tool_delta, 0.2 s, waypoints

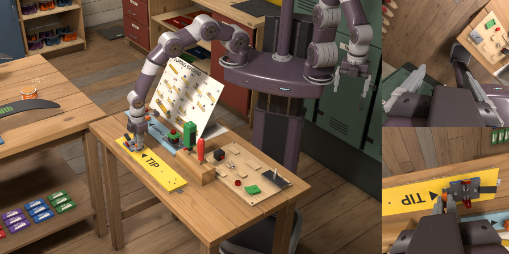R -226 1291 1839, 0 100 0, -59 0 81, 12. L 598 917 1651, 1 100 0, -92 0 39, 94. Base. Camera 1346, 0 55 84, 100 0 0

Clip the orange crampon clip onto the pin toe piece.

R499503504500500500488 L500500500500500500500
